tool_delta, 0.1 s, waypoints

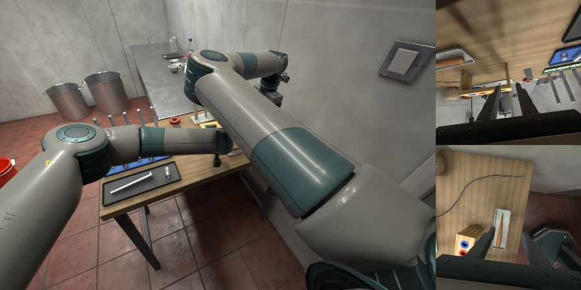R 179 453 643, -6 100 -3, 41 0 -91, 70. L -51 483 623, -24 53 81, -96 0 -29, 40. Camera 589, 0 66 75, 100 0 0

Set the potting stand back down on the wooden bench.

done
